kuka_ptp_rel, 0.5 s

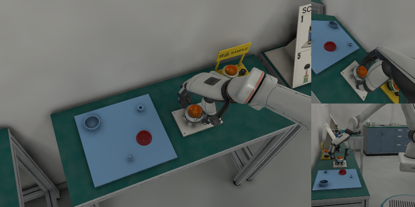R joints -14 21 109 36 25 -67, 642 218 51, 0 -1 -100, 78 62 0, 64, tips 22 24 177, 34 109 178, 8 109 178, -14 57 94, -30 55 84. Torso joints 396. Camera 147 393 880, 53 -4 -84, -2 -100 4

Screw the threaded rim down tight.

PTP_REL {A1 4.91, A2 11.59, A3 -17.95, A4 -10.00, A5 37.24, A6 -45.84}
GRIP(63.2)
SET_thumb({thumb_x -0.1, thumb_y 1.5, thumb_z 0.0})
SET_middle({middle_x 1.0, middle_y -0.4, middle_z -0.1})
